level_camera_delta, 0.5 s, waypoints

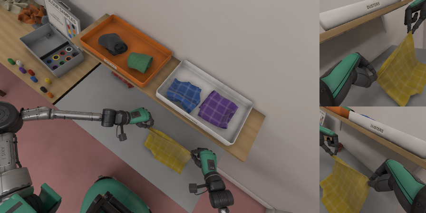R 238 767 113, -24 90 37, 16 -34 93, 0, tips 15 40 125, 17 51 125, 6 45 63, -10 43 56, -22 42 51. L 42 808 249, 43 90 -11, -82 34 -47, 0, tips 16 -40 123, 16 -55 124, 7 -45 63, -10 -43 56, -22 -42 51. Base. Camera 978, 10 91 40, 99 -11 0

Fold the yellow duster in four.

R506515509503500500500t504532485i506470484m500500500r499499501l500500500 L507516510502500498500t503477489i505524488m500500500r500501500l501500501 B500500500
